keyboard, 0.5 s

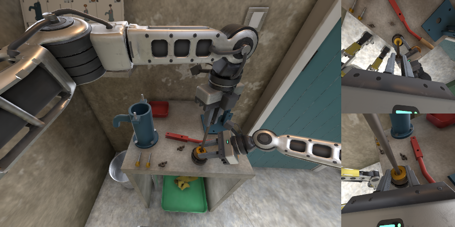R 125 428 264, -79 59 20, 25 0 97, 39. L 123 261 265, 0 100 0, 91 0 43, 17. Base. Head 3 41. Camera 493, 0 66 75, 100 0 0

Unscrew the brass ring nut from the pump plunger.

R> r1 x10 L> e57 x17
